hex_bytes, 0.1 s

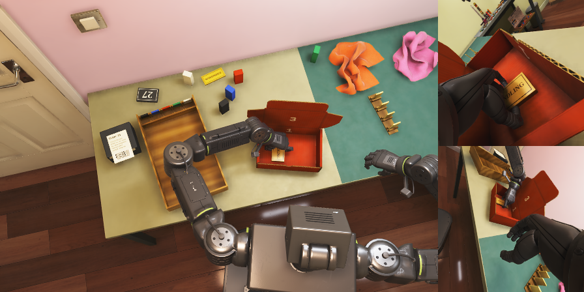R 455 1276 327, 0 100 0, -81 0 58, 29, tips 12 19 104, 17 60 105, 4 60 105, -10 60 102, -23 62 92. L 160 1447 451, 0 100 0, -100 0 9, 28, tips 13 -12 91, 13 -67 91, 5 -38 53, -9 -36 47, -18 -35 43. Base. Camera 1448, -4 95 31, 100 5 0

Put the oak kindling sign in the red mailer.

800800800800800800A598008008008008008008008008008008008008008008007FF8007F4800800800D6280083380D7F37C080D800800800800800800800800800800800800
